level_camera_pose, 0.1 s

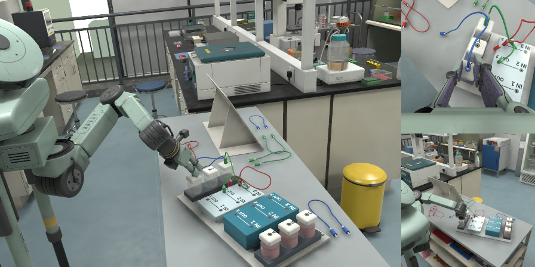R -78 625 1109, 38 78 50, 80 0 -60, 24. Base. Camera 750, -3 41 91, 100 8 0
R480656527538578550580500440024 B500500500

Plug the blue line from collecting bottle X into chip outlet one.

R480655527
